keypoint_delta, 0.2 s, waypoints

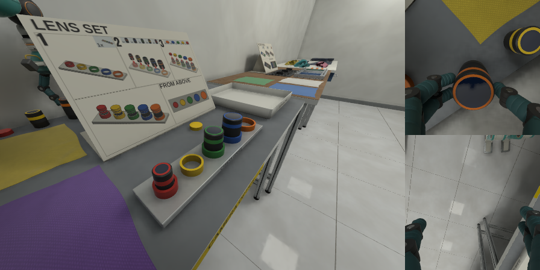R 382 -42 98, 0 100 1, -94 0 34, 126, tips 0 -75 146, 12 74 147, -12 74 147. L -461 151 468, 1 100 0, -99 1 -14, 50, tips 0 36 146, 12 -31 147, -12 -31 147. Base. Head 20 32. Camera 212, 0 53 85, 100 0 0

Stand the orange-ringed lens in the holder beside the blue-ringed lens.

L500500500518500503482500497t500490498i500508499m500508499 E499500
